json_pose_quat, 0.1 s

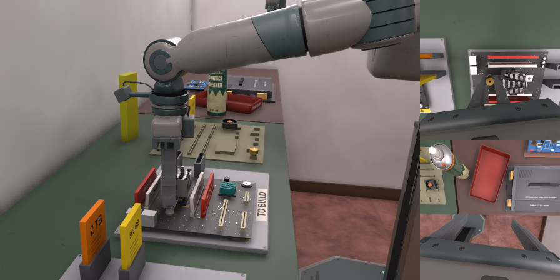R 475 -296 271, 0 0 -100, 0 -100 0, 128. L 517 694 56, -1 0 -100, 27 -96 0, 23. Base. Camera 266 1342 411, 25 -91 -33, -96 -27 3
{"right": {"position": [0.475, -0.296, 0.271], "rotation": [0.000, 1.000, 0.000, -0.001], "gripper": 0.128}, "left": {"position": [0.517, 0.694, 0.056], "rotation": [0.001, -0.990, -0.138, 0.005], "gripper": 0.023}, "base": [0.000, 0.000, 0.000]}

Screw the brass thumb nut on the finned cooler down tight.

{"right": {"rotation": [0.000, 1.000, 0.000, -0.002]}, "left": {"position": [0.517, 0.694, 0.055], "rotation": [0.000, -0.991, -0.137, 0.005], "gripper": 0.000}, "base": [0.000, 0.000, -0.001]}
